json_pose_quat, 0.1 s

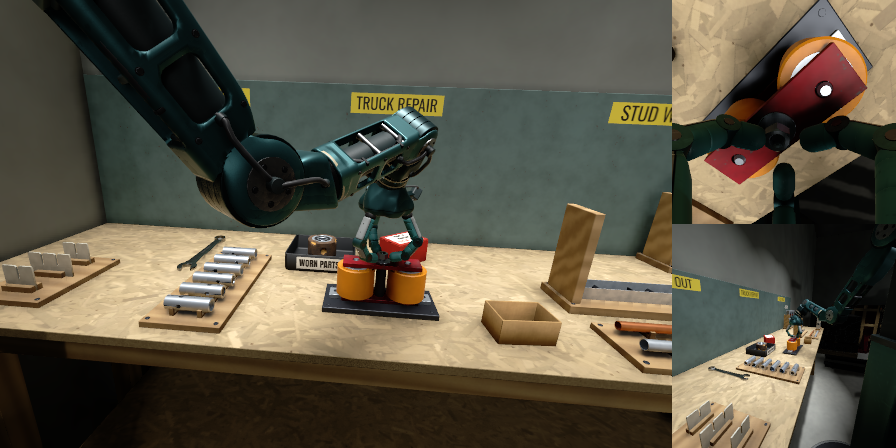R 495 268 100, 0 0 -100, -4 -100 0, 30, tips 0 -25 137, 20 11 136, -20 11 137. Base. Camera 254 -264 335, 26 92 -28, 97 -26 4
{"arm": {"position": [0.495, 0.268, 0.100], "rotation": [0.001, 1.000, -0.021, 0.000], "gripper": 0.030, "thumb": [0.000, -0.025, 0.137], "index": [0.020, 0.011, 0.136], "middle": [-0.020, 0.011, 0.137]}, "base": [0.000, 0.000, 0.000]}

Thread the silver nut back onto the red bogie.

{"arm": {"position": [0.511, 0.262, 0.099], "rotation": [0.001, 1.000, -0.012, 0.000], "gripper": 0.029, "thumb": [0.000, -0.023, 0.137], "index": [0.020, 0.011, 0.137], "middle": [-0.020, 0.011, 0.136]}}
